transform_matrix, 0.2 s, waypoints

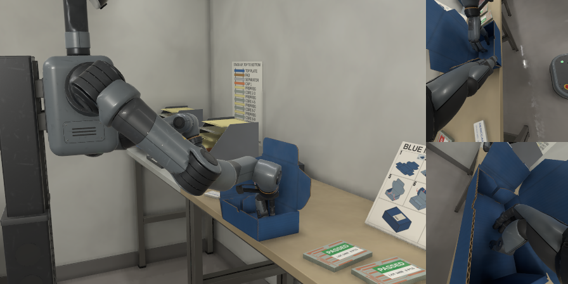R 592 1 820, 9 1 -100, 33 94 4, 28, tips 15 26 123, 26 70 125, 6 70 124, -15 71 121. L 446 249 904, -12 18 -98, -56 80 22, 27, tips 58 -103 74, 33 -142 97, 6 -151 103, -22 -144 97. Base. Camera -2 -1288 1344, 31 93 -18, 95 -31 -2
right matrix: -0.940 0.328 0.091 0.592 0.331 0.944 0.010 0.001 -0.083 0.040 -0.996 0.820; gripper: 0.028; thumb: 0.015 0.026 0.123; index: 0.026 0.070 0.125; middle: 0.006 0.070 0.124; ring: -0.015 0.071 0.121
left matrix: -0.820 -0.559 -0.119 0.446 -0.572 0.800 0.181 0.249 -0.006 0.216 -0.976 0.904; gripper: 0.027; thumb: 0.058 -0.103 0.074; index: 0.033 -0.142 0.097; middle: 0.006 -0.151 0.103; ring: -0.022 -0.144 0.097
base: 0.000 0.000 0.000

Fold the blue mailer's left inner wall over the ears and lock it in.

right matrix: -0.941 0.327 0.091 0.590 0.330 0.944 0.021 -0.001 -0.079 0.050 -0.996 0.809; gripper: 0.030; thumb: 0.018 0.023 0.124; index: 0.026 0.071 0.125; middle: 0.006 0.070 0.125; ring: -0.015 0.070 0.121
left matrix: -0.972 -0.225 -0.064 0.519 -0.234 0.933 0.273 0.230 -0.002 0.280 -0.960 0.924; gripper: 0.029; index: 0.033 -0.143 0.097; middle: 0.006 -0.154 0.101; ring: -0.022 -0.144 0.096
base: 0.000 0.000 -0.001
